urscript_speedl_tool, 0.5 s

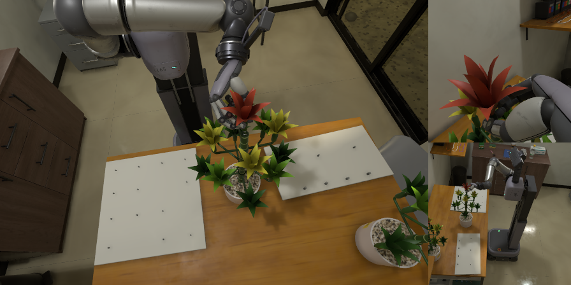R 27 349 230, 49 57 -66, -84 9 -54, 7, tips 12 29 104, 19 46 105, 5 49 105, -9 37 47. Base. Camera 807, -8 88 47, 100 9 0

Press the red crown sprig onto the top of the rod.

speedl(in_tool([-0.006, 0.000, 0.003, 0.00, 0.00, 0.00]), a=5)
rq_move(255)
set_thumb([0.000, 0.000, 0.000])
set_index([0.000, 0.000, 0.000])
set_middle([0.000, 0.000, 0.000])
set_ring([0.000, 0.000, 0.000])
set_base([0.000, 0.000, 0.000])
